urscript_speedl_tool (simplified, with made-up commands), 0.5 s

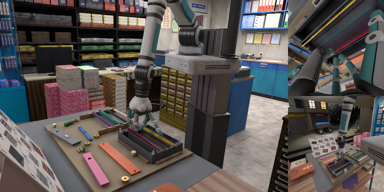R -17 400 871, -8 100 -5, -79 -10 -60, 14, tips 0 -15 147, 109 -35 133, 9 12 147, -9 12 147, -111 -36 131. Base. Camera 485, 1 27 96, 100 -2 0

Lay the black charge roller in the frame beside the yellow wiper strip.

speedl(in_tool([-0.070, -0.125, -0.022, 0.17, 0.02, -0.01]), a=5)
rq_move(233)
set_thumb([0.000, 0.000, 0.000])
set_index([0.002, -0.001, -0.002])
set_middle([-0.001, -0.002, 0.000])
set_ring([0.000, 0.000, 0.000])
set_little([0.000, 0.000, 0.000])
set_base([0.000, 0.000, 0.000])
